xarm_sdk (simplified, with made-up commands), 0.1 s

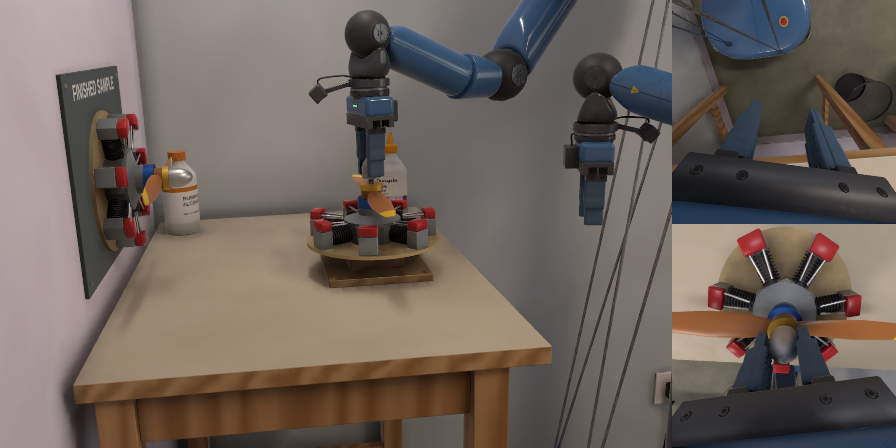R 572 32 181, 0 0 -100, 23 -97 0, 30. L 220 130 101, 0 0 -100, 30 95 0, 49. Base. Camera 765 1231 396, -10 -96 -25, -99 12 -4
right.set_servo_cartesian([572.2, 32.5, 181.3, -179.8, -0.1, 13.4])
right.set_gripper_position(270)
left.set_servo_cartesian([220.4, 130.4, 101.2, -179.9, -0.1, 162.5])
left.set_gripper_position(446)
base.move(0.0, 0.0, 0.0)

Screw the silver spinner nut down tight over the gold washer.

right.set_servo_cartesian([572.4, 32.5, 177.0, -179.7, -0.2, 13.4])
right.set_gripper_position(0)
base.move(-0.1, 0.0, 0.0)
